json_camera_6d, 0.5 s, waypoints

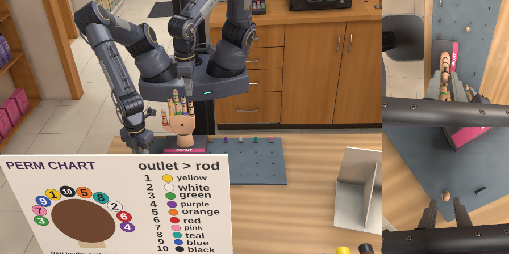R -172 109 1387, 9 81 58, 85 24 -46, 29. L -5 -125 1344, 10 81 58, -11 59 -80, 16. Camera 1737, -9 -81 -58
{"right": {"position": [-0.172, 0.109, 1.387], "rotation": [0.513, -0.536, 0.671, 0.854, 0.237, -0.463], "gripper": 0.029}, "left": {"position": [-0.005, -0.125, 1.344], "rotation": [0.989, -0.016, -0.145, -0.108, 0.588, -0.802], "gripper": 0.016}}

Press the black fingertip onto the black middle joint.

{"right": {"position": [-0.169, 0.124, 1.398], "rotation": [0.489, -0.545, 0.681, 0.866, 0.216, -0.450], "gripper": 0.029}, "left": {"position": [-0.003, -0.113, 1.352], "rotation": [0.989, -0.016, -0.145, -0.108, 0.588, -0.802], "gripper": 0.000}}
